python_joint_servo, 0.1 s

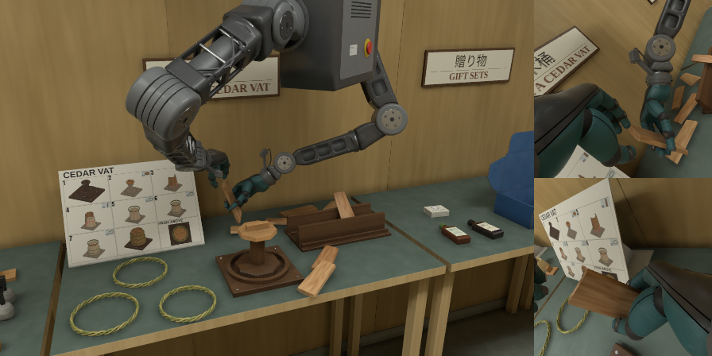R joints -33 3 -30 102 5 -21 65, 279 67 152, 9 85 -51, 89 -30 -34, 10, tips 15 34 124, 24 58 125, 7 59 124, -10 43 55. L joints 6 70 -61 123 -48 14 66, 284 120 257, 26 -42 -87, -7 89 -45, 26, tips 15 -26 124, 23 -68 126, 6 -67 125, -10 -40 66. Torso joints 745. Base. Camera -464 1096 692, 48 -81 -33, -86 -51 -1
right.servo_j([-0.572, 0.050, -0.515, 1.780, 0.080, -0.370, 1.130])
right.gripper.move(0.010)
right.move_thumb(0.015, 0.034, 0.124)
right.move_index(0.024, 0.058, 0.125)
right.move_middle(0.007, 0.059, 0.124)
right.move_ring(-0.010, 0.043, 0.055)
left.servo_j([0.103, 1.226, -1.060, 2.149, -0.829, 0.239, 1.152])
left.gripper.move(0.026)
left.move_thumb(0.015, -0.026, 0.124)
left.move_index(0.023, -0.068, 0.126)
left.move_middle(0.006, -0.067, 0.125)
left.move_ring(-0.010, -0.040, 0.066)
torso.move(0.745)
base.move(0.000, 0.000, 0.000)

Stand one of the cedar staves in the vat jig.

right.servo_j([-0.571, 0.049, -0.515, 1.776, 0.080, -0.368, 1.130])
right.gripper.move(0.000)
right.move_thumb(0.017, 0.041, 0.122)
right.move_index(0.023, 0.056, 0.124)
right.move_middle(0.006, 0.052, 0.121)
right.move_ring(-0.010, 0.044, 0.055)
left.servo_j([0.102, 1.200, -1.014, 2.092, -0.863, 0.437, 0.976])
left.gripper.move(0.027)
left.move_middle(0.006, -0.068, 0.125)
torso.move(0.746)
